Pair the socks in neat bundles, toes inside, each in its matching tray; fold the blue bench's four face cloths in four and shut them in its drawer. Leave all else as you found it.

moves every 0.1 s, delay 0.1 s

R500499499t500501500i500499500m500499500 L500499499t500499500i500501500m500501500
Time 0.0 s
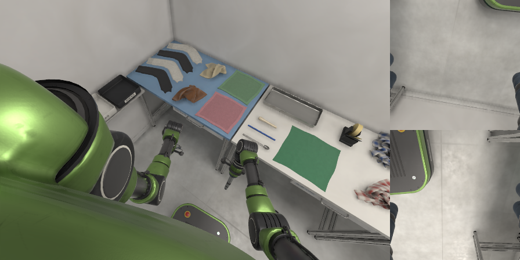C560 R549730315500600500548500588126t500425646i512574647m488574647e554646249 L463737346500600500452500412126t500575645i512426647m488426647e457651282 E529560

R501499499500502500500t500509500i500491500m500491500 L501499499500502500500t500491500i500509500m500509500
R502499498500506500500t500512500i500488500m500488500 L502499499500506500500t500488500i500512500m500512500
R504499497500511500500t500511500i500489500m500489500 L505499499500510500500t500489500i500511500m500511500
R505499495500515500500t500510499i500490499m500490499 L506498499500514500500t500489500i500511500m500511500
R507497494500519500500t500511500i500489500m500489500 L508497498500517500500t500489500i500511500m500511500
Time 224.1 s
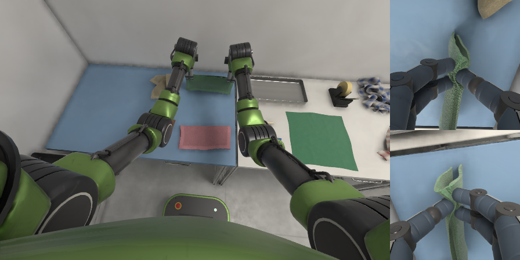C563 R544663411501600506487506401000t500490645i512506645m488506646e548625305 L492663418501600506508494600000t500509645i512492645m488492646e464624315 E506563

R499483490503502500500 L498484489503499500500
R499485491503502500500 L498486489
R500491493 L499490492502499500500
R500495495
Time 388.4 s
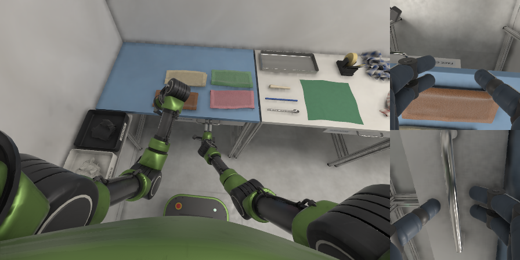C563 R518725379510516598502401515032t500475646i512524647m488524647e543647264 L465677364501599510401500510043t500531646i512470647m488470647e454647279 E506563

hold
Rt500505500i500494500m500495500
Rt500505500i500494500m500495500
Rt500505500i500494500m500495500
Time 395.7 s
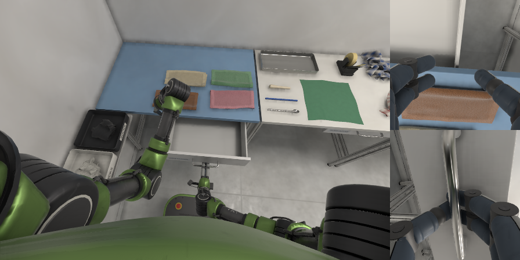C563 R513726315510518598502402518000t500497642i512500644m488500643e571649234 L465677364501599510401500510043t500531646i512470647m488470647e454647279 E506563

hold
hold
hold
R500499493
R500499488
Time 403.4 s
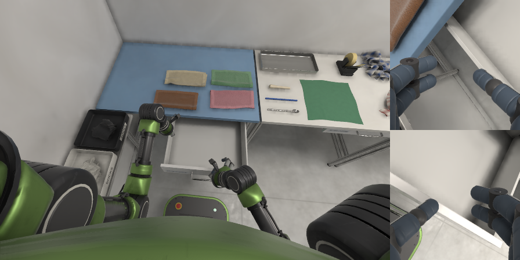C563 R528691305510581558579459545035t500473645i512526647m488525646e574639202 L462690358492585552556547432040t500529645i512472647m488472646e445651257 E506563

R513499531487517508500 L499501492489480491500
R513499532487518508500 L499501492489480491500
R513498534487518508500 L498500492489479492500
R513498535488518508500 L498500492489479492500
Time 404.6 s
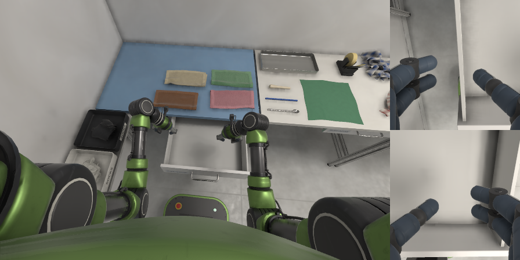C563 R540691338505599514600494502035t500473645i512526647m488525646e554651244 L460691349496599513597507475040t500529645i512472647m488472646e444650261 E506563

L500499498
hold
hold
R503500511497504502500 L500500497498495498500
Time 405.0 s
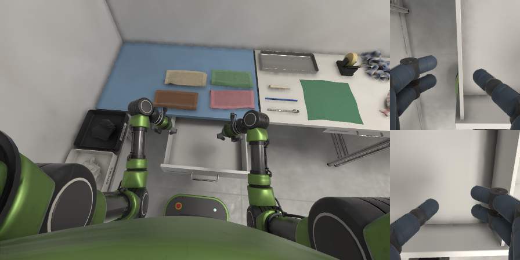C563 R541691339505599513600495501035t500473645i512526647m488525646e554651247 L460691349496599513597507477040t500529645i512472647m488472646e444650261 E506563

R506500521495508504500 L499500495495491496500
R508499526493510505500 L498500494494489495500
R507499522494508504500 L499500495494490496500
R504499513496505503500 L499499496
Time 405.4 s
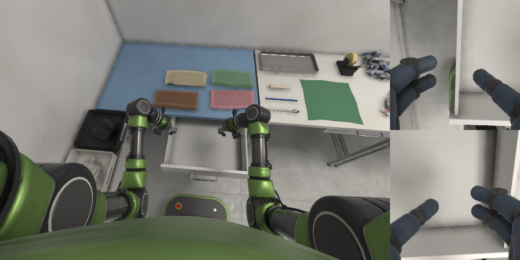C563 R542691345502600508600498493035t500473645i512526647m488525646e555650253 L460691347499600508599502485040t500529645i512472647m488472646e444650261 E506563

R502499506
hold
hold
hold
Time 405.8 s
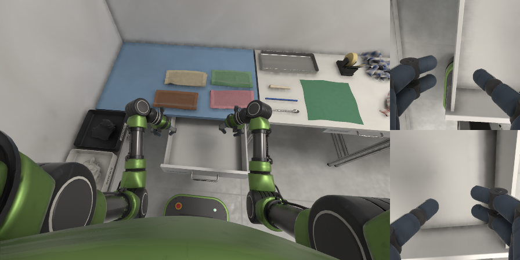C563 R543691347500600505600500490035t500473645i512526647m488525646e555649258 L460691347500600505599500489040t500529645i512472647m488472646e444650260 E506563

hold
R500497499 L500497500
R500490499e500491500 L500491499e500491500
R500481499e500482500 L500481499e500482500
R500472499e500474500 L500472499e500474500
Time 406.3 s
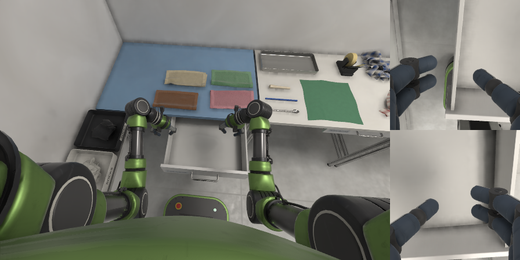C563 R543690347500600505600500490035t500473645i512526647m488525646e555650257 L460690347500600505599500489040t500529645i512472647m488472646e444651260 E506563

R500468499e500472501 L500468499e500472501
R500468499e500472501 L500468499e500472501
R500472499e500472501 L500472499e500472501
R500480499e500476500 L500480499e500476500
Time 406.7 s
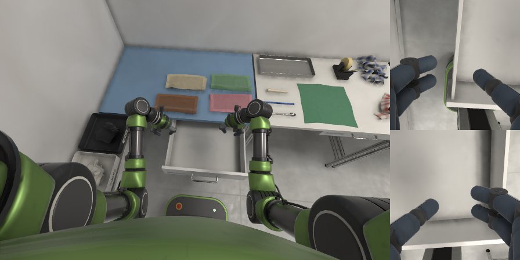C563 R543689347500600505600500490035t500473645i512526647m488525646e555650258 L460690347500600505599500489040t500529645i512472647m488472646e444651261 E506563

L500490499
hold
R500499499
hold
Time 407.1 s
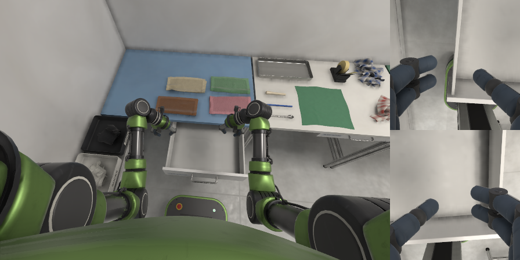C563 R543691347500600505600500490035t500473645i512526647m488525646e555649257 L460691347500600505599500489040t500529645i512472647m488472646e444650260 E506563

hold
B503500500
B510500500
B520499500
B530498500
B540497500
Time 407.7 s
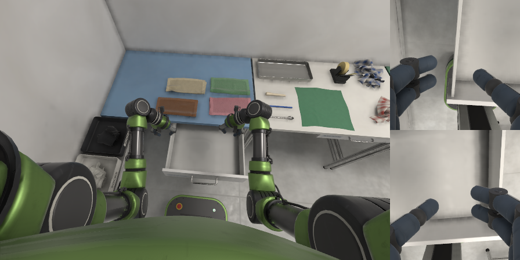C563 R543690348500600506600500490035t500473645i512526647m488525646e555649260 L460691348500600506599500489040t500529645i512472647m488472646e444650263 E506563

B547497500
B552496500
B555496500
B557496500
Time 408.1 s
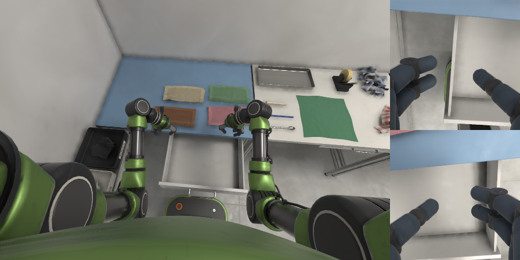C563 R543691347500600505600500490035t500473645i512526647m488525646e555649258 L460691347500600505599500489040t500529645i512472647m488472646e444650261 E506563

B556497500
B552497500
B547497500
B541497500
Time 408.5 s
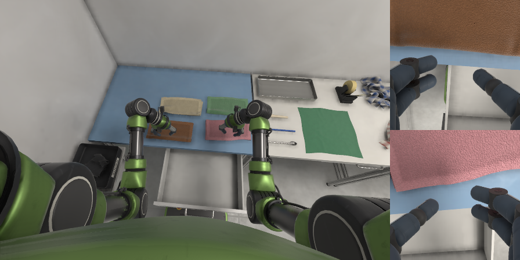C563 R543691347500600505600500490035t500473645i512526647m488525646e555649257 L460691346500600505599500489040t500529645i512472647m488472646e444650260 E506563

B533498500
B523498500
B512499500
hold
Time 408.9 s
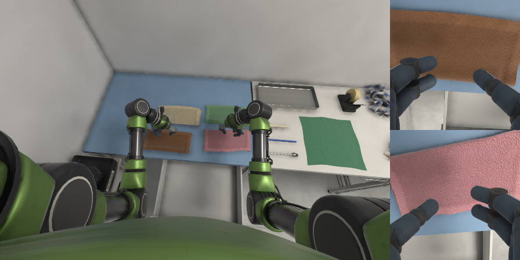C563 R543691346500600505600500490035t500473645i512526647m488525646e555649255 L460691345500600505599500489040t500529645i512472647m488472646e444650258 E506563

L500498497
hold
hold
hold
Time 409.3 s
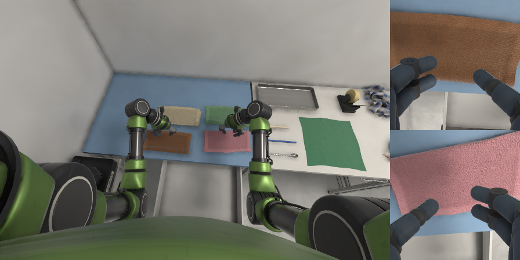C563 R543690347500600505600500490035t500473645i512526647m488525646e555649258 L460691346500600505599500489040t500529645i512472647m488472646e444650261 E506563

hold
hold
hold
hold
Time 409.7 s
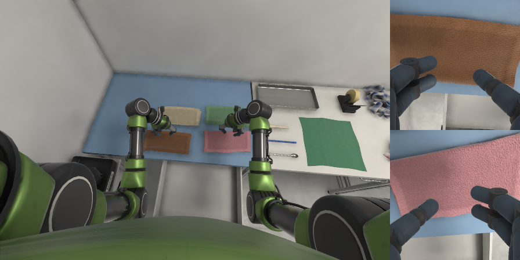C563 R543691347500600505600500490035t500473645i512526647m488525646e555649257 L460691346500600505599500489040t500529645i512472647m488472646e444650260 E506563

R501512497t500494500i500506500m500507500
R502525496499500500500
R503534495498500500500
R503534494498500500500i500503500m500502500
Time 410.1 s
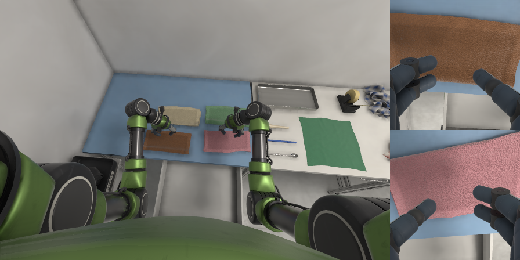C563 R543694347500600505600500490043t500469645i512529647m488530646e555649257 L460691347500600505599500489040t500529645i512472647m488472646e444650261 E506563

R502532494498500500500
R501529495498501500500
R501525496498501500500
R501521498498501500500
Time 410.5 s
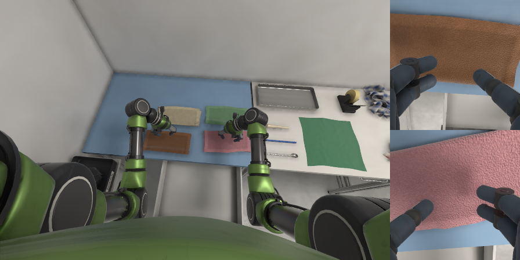C563 R544705345500600502600500490048t500467645i512532647m488532646e555650256 L460691347500600505599500489040t500529645i512472647m488472646e444650260 E506563

R501517499
R500515499
R500512499
R500510499
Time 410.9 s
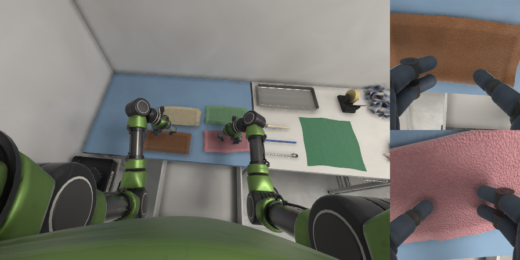C563 R544711345500600500599500489048t500467645i512532647m488532646e555649257 L460691346500600505599500489040t500529645i512472647m488472646e444650260 E506563

hold
hold
hold
hold
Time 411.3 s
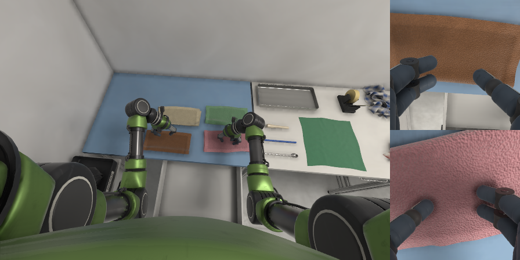C563 R544713345500600500599500489048t500467645i512532647m488532646e555649257 L460691347500600505599500489040t500529645i512472647m488472646e444650261 E506563

Rt500504500i500496500m500496500
Ri500495500
Rt500504500m500495500
Rt500504500i500495500m500496500
Rt500504500i500495500m500496500
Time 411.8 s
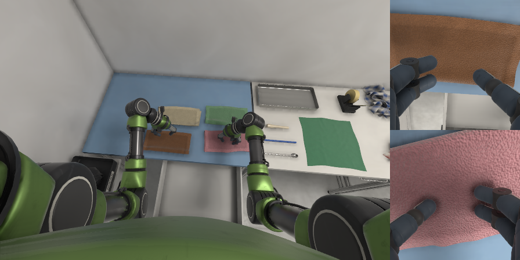C563 R544713345501600500599500489042t500470645i512529646m488529646e555649257 L460691347500600505599500489040t500529645i512472647m488472646e444650261 E506563

Rt500504500i500495500m500496500
Rt500504500i500495500m500496500
Rt500504500i500495500m500496500
Rt500504500i500495500m500496500
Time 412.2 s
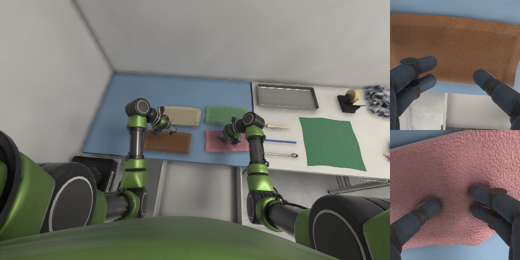C563 R544713345500600500599500489033t500474645i512524646m488525646e555649257 L460691347500600505599500489040t500529645i512472647m488472646e444650261 E506563

Rt500504500i500495500m500496500
Rt500504500i500495500m500496500
Rt500504500i500495500
Rt500504500m500496500
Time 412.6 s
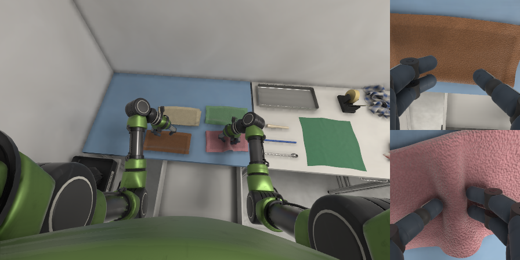C563 R544713345500600500599500489025t500478645i512520646m488521646e555649257 L460691347500600505599500489040t500529645i512472647m488472646e444650261 E506563

Rt500504500i500496500
Rt500504500i500495500m500497501
Rt500504500m500497501
Rt500504500i500495500m500496500
Rt500505500i500495500m500495500
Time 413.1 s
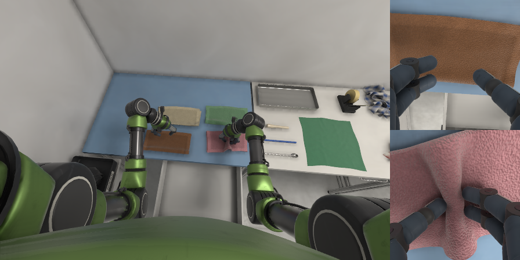C563 R544713345500600500599500489017t500482645i512516647m488517647e555649257 L460691347500600505599500489040t500529645i512472647m488472646e444650261 E506563

Rt500505500i500494500m500495500
Rt500501500m500495500
Ri500499499m500495500
Ri500499499m500495500
Rm500494500
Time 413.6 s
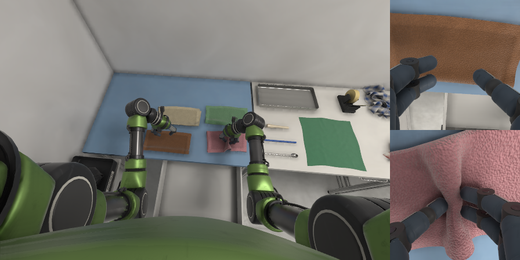C563 R544713345500600501599500489013t500483646i512514647m488512647e555649257 L460691347500600505599500489040t500529645i512472647m488472646e444650261 E506563

Rm500494500
Rm500493500
Rt500507497i500495498m500494497
Rt500520491i500485494m500485492
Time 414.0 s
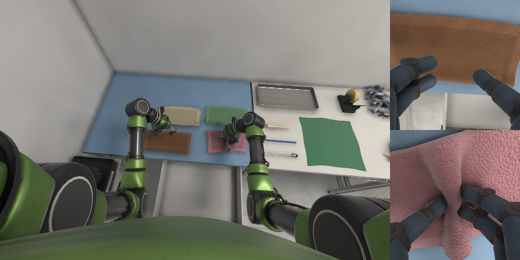C563 R544713345500600500599500489012t500483646i512514647m488509648e555649258 L460691347500600505599500489040t500529645i512472647m488472646e444650261 E506563

Rt500530483i500477489m500477487
Rt500531482i500477488m500476486
Rt500529483i500478489m500476487
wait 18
R500494498
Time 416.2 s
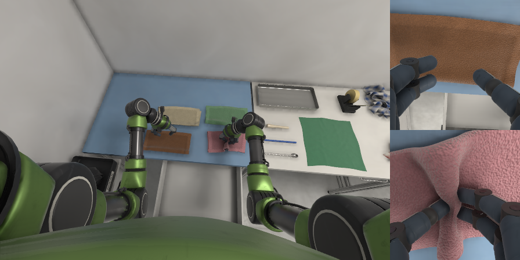C563 R544714345500600500599500489005t500487644i512510645m488507646e555649257 L460691347500600505599500489040t500529645i512472647m488472646e444650261 E506563

R500485498
R500478498
R500473499
R500471498
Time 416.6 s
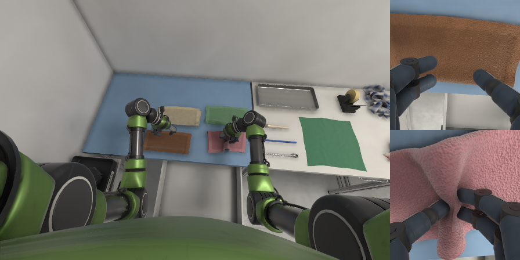C563 R544709345500600500599500489005t500487644i512510645m488507646e555649257 L460691347500600505599500489040t500529645i512472647m488472646e444650260 E506563

R500470499
R500469498501500500500
R500468498502500500500
R500466498502500500500
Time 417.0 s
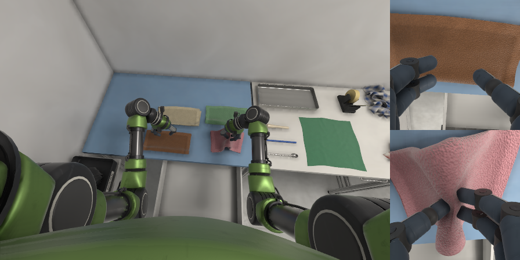C563 R544699345500600501599500489005t500487644i512510645m488507646e555650256 L460691347500600505599500489040t500529645i512472647m488472646e444650260 E506563

R500465497503500500500
R500464497503500500500
R499463496503500500500
R499462495503500500500
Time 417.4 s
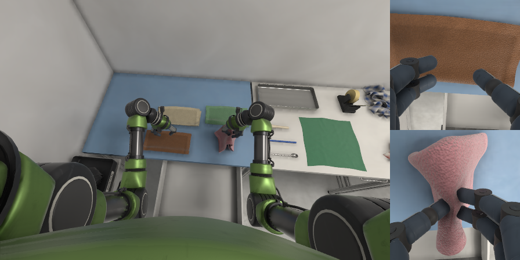C563 R544688344500600504599500490005t500487644i512510645m488507646e555650255 L460691347500600505599500489040t500529645i512472647m488472646e444650260 E506563

R499463495
R500473496502500500500
R500484497
hold
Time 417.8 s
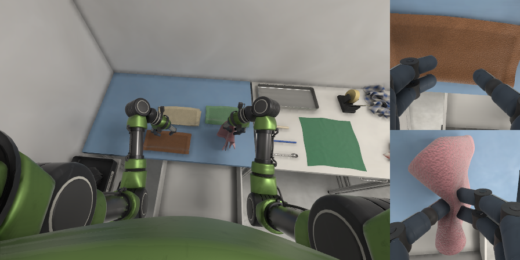C563 R544678343500600507599500490005t500487644i512510645m488507646e555650256 L460691347500600505599500489040t500529645i512472647m488472646e444650260 E506563

R500498499
hold
hold
hold
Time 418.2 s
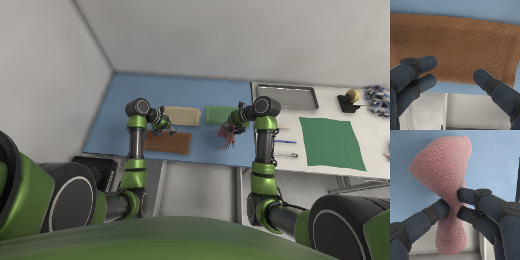C563 R544677343500600507599500490005t500487644i512510645m488507646e555650256 L460691347500600505599500489040t500529645i512472647m488472646e444650260 E506563

hold
hold
hold
hold
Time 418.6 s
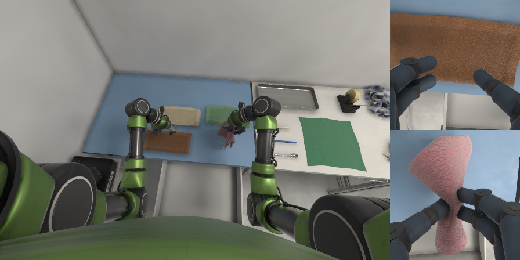C563 R544677343500600507599500490005t500487644i512510645m488507646e555650256 L460691347500600505599500489040t500529645i512472647m488472646e444650260 E506563

hold
hold
hold
hold
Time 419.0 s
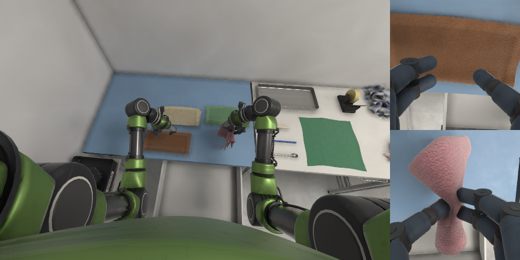C563 R544677343500600507599500490005t500487644i512510645m488507646e555650256 L460691347500600505599500489040t500529645i512472647m488472646e444650260 E506563

hold
hold
hold
hold
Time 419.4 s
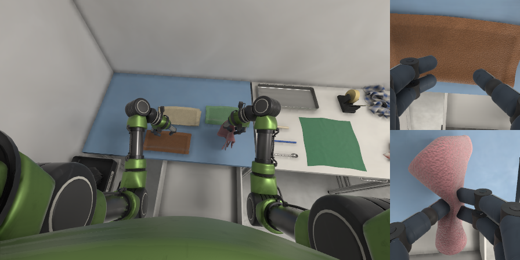C563 R544677343500600507599500490005t500487644i512510645m488507646e555650256 L460691347500600505599500489040t500529645i512472647m488472646e444650260 E506563

hold
hold
hold
hold
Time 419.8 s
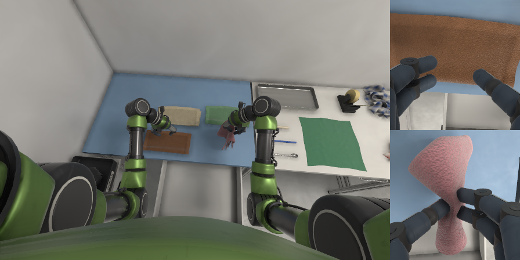C563 R544677343500600507599500490005t500487644i512510645m488507646e555650256 L460691347500600505599500489040t500529645i512472647m488472646e444650260 E506563

hold
hold
hold
hold
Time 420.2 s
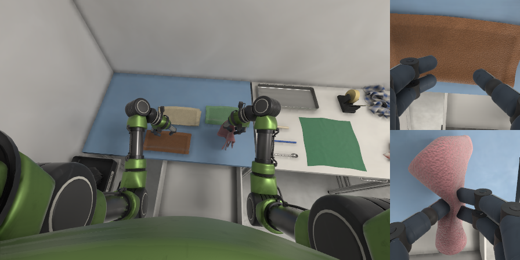C563 R544677343500600507599500490005t500487644i512510645m488507646e555650256 L460691347500600505599500489040t500529645i512472647m488472646e444650260 E506563

hold
hold
hold
hold
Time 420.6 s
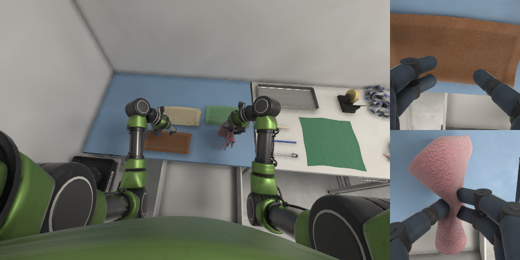C563 R544677343500600507599500490005t500487644i512510645m488507646e555650256 L460691347500600505599500489040t500529645i512472647m488472646e444650260 E506563

B495500500
B482500500
B466500500
B457500500
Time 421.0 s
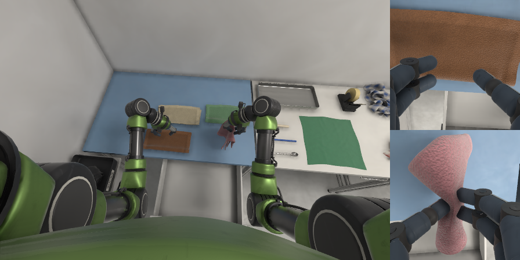C564 R544677341500600506599500490005t500487644i512510645m488507646e555649254 L460691345500600504599500489040t500529645i512472647m488472646e444650259 E506563

B458500500
B469500500
B485499500
hold
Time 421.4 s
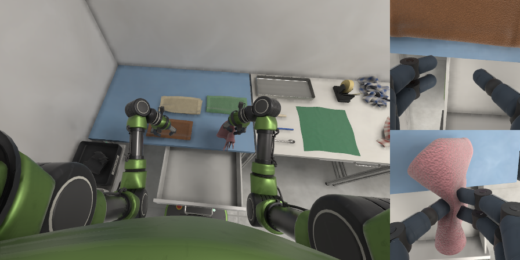C563 R544676345501600508599500490005t500487644i512510645m488507646e556650261 L460690349500600506599500489040t500529645i512472647m488472646e445651265 E506563

hold
hold
hold
hold
